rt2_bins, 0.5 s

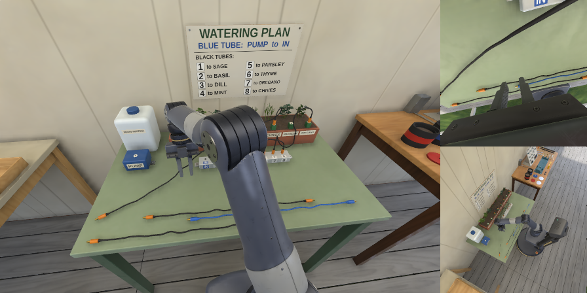R 463 229 103, -40 -5 -92, 10 -99 0, 25. Base. Head -6 41. Camera 25 146 609, 75 -7 -66, -10 -100 0

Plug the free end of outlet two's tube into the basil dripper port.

0 117 183 122 125 166 67 196 128 128 128 128 128
